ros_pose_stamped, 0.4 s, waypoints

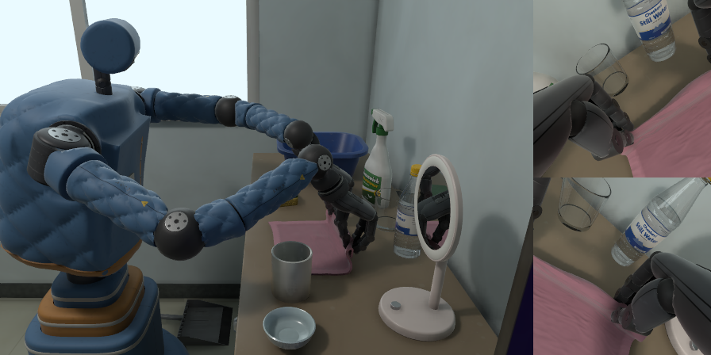R 723 -243 48, -4 0 -100, 100 7 -4, 0, tips 15 35 123, 24 51 125, 6 50 126, -13 48 121. L 711 -84 48, -2 -8 -100, -100 -6 2, 0, tips 17 -34 123, 24 -48 124, 6 -48 125, -13 -47 121. Camera 530 -1066 536, 0 93 -38, 100 0 0
right_pose: {position: {x: 0.7231, y: -0.2430, z: 0.0485}, orientation: {x: -0.683, y: -0.730, z: 0.015, w: 0.014}}
right_gripper: {position: 0.0000}
right_thumb: {thumb_x: 0.0153, thumb_y: 0.0350, thumb_z: 0.1234}
right_index: {index_x: 0.0238, index_y: 0.0505, index_z: 0.1247}
right_middle: {middle_x: 0.0056, middle_y: 0.0503, middle_z: 0.1258}
right_ring: {ring_x: -0.0126, ring_y: 0.0479, ring_z: 0.1213}
left_pose: {position: {x: 0.7111, y: -0.0836, z: 0.0482}, orientation: {x: 0.729, y: -0.683, z: 0.022, w: 0.036}}
left_gripper: {position: 0.0000}
left_thumb: {thumb_x: 0.0165, thumb_y: -0.0342, thumb_z: 0.1226}
left_index: {index_x: 0.0236, index_y: -0.0482, index_z: 0.1242}
left_middle: {middle_x: 0.0056, middle_y: -0.0478, middle_z: 0.1247}
left_ring: {ring_x: -0.0126, ring_y: -0.0472, ring_z: 0.1213}

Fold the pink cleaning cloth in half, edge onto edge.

right_pose: {position: {x: 0.6609, y: -0.2483, z: 0.0650}, orientation: {x: -0.684, y: -0.727, z: 0.036, w: 0.036}}
right_thumb: {thumb_x: 0.0222, thumb_y: 0.0741, thumb_z: 0.1032}
right_index: {index_x: 0.0217, index_y: 0.0282, index_z: 0.1127}
right_middle: {middle_x: 0.0056, middle_y: 0.0359, middle_z: 0.1174}
right_ring: {ring_x: -0.0122, ring_y: 0.0486, ring_z: 0.1205}
left_pose: {position: {x: 0.6451, y: -0.0887, z: 0.0661}, orientation: {x: 0.730, y: -0.682, z: -0.013, w: 0.047}}
left_thumb: {thumb_x: 0.0224, thumb_y: -0.0708, thumb_z: 0.1046}
left_index: {index_x: 0.0214, index_y: -0.0257, index_z: 0.1116}
left_middle: {middle_x: 0.0056, middle_y: -0.0356, middle_z: 0.1183}
left_ring: {ring_x: -0.0131, ring_y: -0.0471, ring_z: 0.1213}
